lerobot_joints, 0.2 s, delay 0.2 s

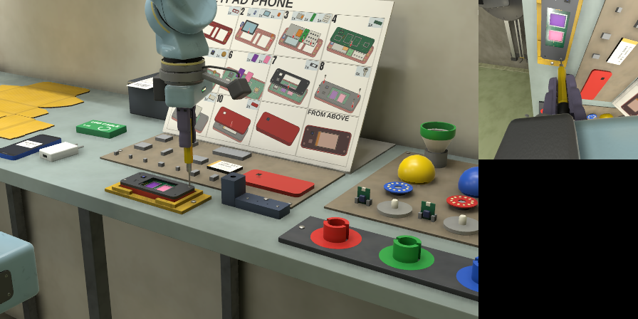R joints 51 27 33 123 -35 43 -123, 427 -168 97, -1 0 -100, 93 37 -1, 12. Torso joints 524. Base. Camera -332 -830 421, 76 56 -34, 59 -81 -2
{"j1.pos": 50.8, "j2.pos": 26.6, "j3.pos": 33.0, "j4.pos": 123.4, "j5.pos": -35.3, "j6.pos": 42.7, "j7.pos": -123.5, "grip.pos": 16, "t1.pos": 524.2, "forward.pos": 0.0, "left.pos": 0.0, "turn_left.pos": 0.0}

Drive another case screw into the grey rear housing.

{"j1.pos": 39.0, "j2.pos": 24.4, "j3.pos": 18.8, "j4.pos": 123.9, "j5.pos": -24.2, "j6.pos": 39.7, "j7.pos": -76.9, "grip.pos": 0, "t1.pos": 523.8, "forward.pos": 0.0, "left.pos": 0.0, "turn_left.pos": 0.0}
